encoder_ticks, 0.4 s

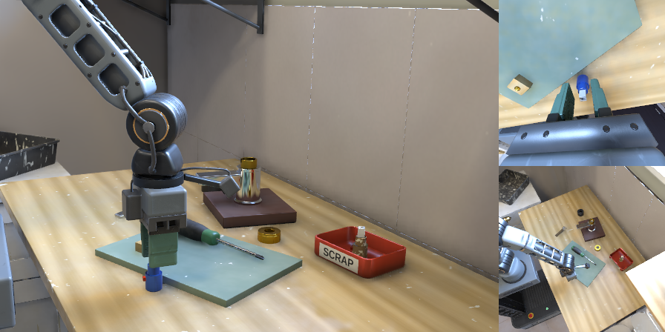R joints 30 15 125 0 41 -29, 373 -178 905, 0 0 -100, -1 -100 0, 30. Torso joints 468. Camera 154 -977 1244, 39 89 -25, 92 -40 2
2386,2215,3469,2049,2510,1715,30,468

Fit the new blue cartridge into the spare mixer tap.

2386,2216,3471,2050,2507,1716,0,468
